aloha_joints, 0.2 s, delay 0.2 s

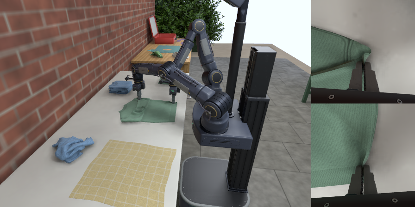R joints -24 23 -7 132 -29 36 43, 314 -135 815, 0 0 -100, 0 -100 0, 2. L joints -36 81 0 31 -16 80 30, 568 -165 817, 0 0 -100, -17 -99 0, 3. Torso joints 430. Base. Camera 196 1135 1457, 17 -87 -46, -98 -18 -3
[-0.625, 1.422, -0.002, 0.538, -0.287, 1.396, 0.532, 0.03, -0.421, 0.396, -0.119, 2.297, -0.509, 0.621, 0.752, 0.02, 0.430, 0.000, 0.000, 0.000]

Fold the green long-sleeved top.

[-0.620, 1.353, -0.008, 0.592, -0.282, 1.409, 0.554, 0.01, -0.445, 0.360, -0.097, 2.282, -0.477, 0.682, 0.758, 0.01, 0.430, 0.000, 0.000, 0.000]
